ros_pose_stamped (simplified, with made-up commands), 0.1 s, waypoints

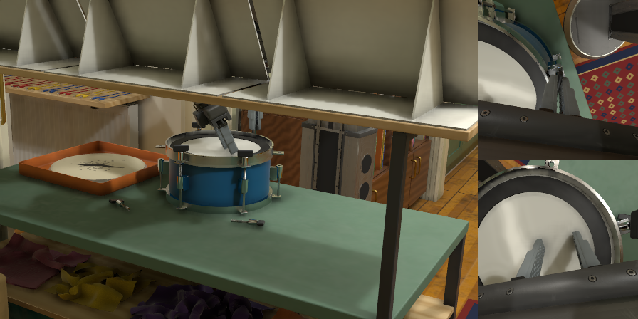R 497 64 962, -35 25 -90, 54 84 3, 46. L 332 11 979, 0 0 -100, -90 43 0, 6. Base. Camera 1733 1101 1386, -75 -61 -27, -64 77 3
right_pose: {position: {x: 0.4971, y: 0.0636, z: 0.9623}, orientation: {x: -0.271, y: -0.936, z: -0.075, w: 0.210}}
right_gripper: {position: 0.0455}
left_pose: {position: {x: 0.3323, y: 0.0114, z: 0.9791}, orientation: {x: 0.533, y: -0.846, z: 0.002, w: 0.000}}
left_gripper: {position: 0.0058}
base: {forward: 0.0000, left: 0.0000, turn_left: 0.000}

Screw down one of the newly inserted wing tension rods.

right_pose: {position: {x: 0.4956, y: 0.0628, z: 0.9579}, orientation: {x: -0.272, y: -0.936, z: -0.075, w: 0.209}}
right_gripper: {position: 0.0458}
left_pose: {position: {x: 0.3320, y: 0.0104, z: 0.9792}, orientation: {x: 0.529, y: -0.849, z: 0.002, w: 0.000}}
left_gripper: {position: 0.0003}
base: {forward: -0.0001, left: 0.0000, turn_left: 0.000}
